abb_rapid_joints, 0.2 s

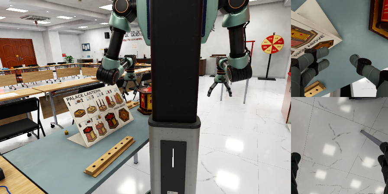R joints 7 15 94 15 -100 -89, 453 -320 924, 0 0 -100, 0 100 0, 126, tips 0 -75 146, 12 74 147, -12 74 147. L joints -10 20 117 19 -108 129, 350 314 957, -4 3 -100, 50 -86 -5, 34, tips 0 26 145, 12 -25 146, -12 -25 147. Torso joints 887. Base. Camera -754 -2 1249, 94 18 -28, 18 -98 -3
T_ROB_R: MoveAbsJ [6.6,14.5,93.7,14.7,-100.2,-89.0], vmax, fine, tool0;
T_ROB_R: g_MoveTo 126.1;
T_ROB_R: Set_thumb [0.0,-74.9,145.6];
T_ROB_R: Set_index [11.5,73.7,146.7];
T_ROB_R: Set_middle [-11.5,73.7,146.7];
T_ROB_L: MoveAbsJ [-9.7,19.6,116.9,18.6,-108.2,129.0], vmax, fine, tool0;
T_ROB_L: g_MoveTo 33.7;
T_ROB_L: Set_thumb [0.0,25.8,145.2];
T_ROB_L: Set_index [11.5,-25.2,146.2];
T_ROB_L: Set_middle [-11.5,-24.7,146.9];
Set_torso [886.9];
Set_base [0.0,0.0,0.0];

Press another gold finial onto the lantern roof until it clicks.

T_ROB_R: MoveAbsJ [6.6,14.5,93.6,14.6,-100.2,-89.1], vmax, fine, tool0;
T_ROB_R: Set_index [11.5,73.6,146.8];
T_ROB_R: Set_middle [-11.5,73.6,146.8];
T_ROB_L: MoveAbsJ [-8.5,20.0,115.6,19.1,-108.1,129.3], vmax, fine, tool0;
T_ROB_L: g_MoveTo 34.3;
T_ROB_L: Set_thumb [0.0,27.0,145.7];
T_ROB_L: Set_index [11.5,-25.7,146.3];
T_ROB_L: Set_middle [-11.5,-24.9,146.3];
